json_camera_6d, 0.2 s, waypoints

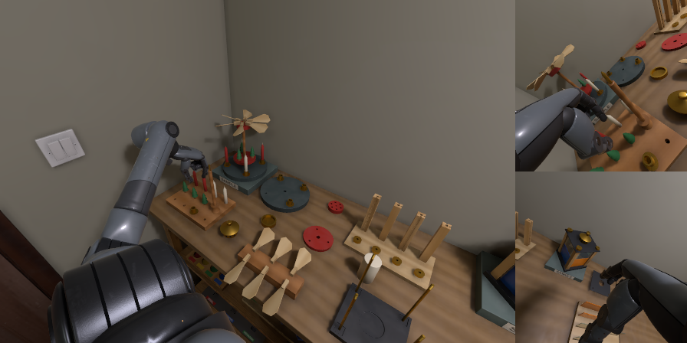R 554 261 189, 0 81 59, 81 -35 48, 96, tips 17 -13 122, 29 106 123, 6 107 125, -18 107 121. L -216 16 821, 1 78 62, -77 41 -50, 16, tips 17 -24 124, 25 -69 125, 6 -44 75, -13 -40 66. Base. Head 54 36. Camera 1471, 0 -81 -59
{"right": {"position": [0.554, 0.261, 0.189], "rotation": [-0.589, -0.475, 0.654, 0.808, -0.346, 0.477], "gripper": 0.096, "thumb": [0.017, -0.013, 0.122], "index": [0.029, 0.106, 0.123], "middle": [0.006, 0.107, 0.125], "ring": [-0.018, 0.107, 0.121]}, "left": {"position": [-0.216, 0.016, 0.821], "rotation": [0.643, 0.472, -0.604, -0.766, 0.408, -0.497], "gripper": 0.016, "thumb": [0.017, -0.024, 0.124], "index": [0.025, -0.069, 0.125], "middle": [0.006, -0.044, 0.075], "ring": [-0.013, -0.040, 0.066]}, "base": [0.000, 0.000, 0.000], "head": [0.941, 0.628]}

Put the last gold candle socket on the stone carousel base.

{"right": {"position": [0.555, 0.261, 0.189], "rotation": [-0.589, -0.475, 0.654, 0.808, -0.346, 0.477], "gripper": 0.096, "thumb": [0.017, -0.013, 0.122], "index": [0.029, 0.106, 0.124], "middle": [0.006, 0.107, 0.125], "ring": [-0.018, 0.107, 0.121]}, "left": {"position": [-0.235, 0.062, 0.830], "rotation": [0.609, 0.472, -0.637, -0.793, 0.385, -0.472], "gripper": 0.016, "thumb": [0.017, -0.024, 0.124], "index": [0.025, -0.068, 0.125], "middle": [0.006, -0.044, 0.075], "ring": [-0.013, -0.041, 0.067]}, "base": [0.000, 0.000, 0.000], "head": [0.940, 0.629]}
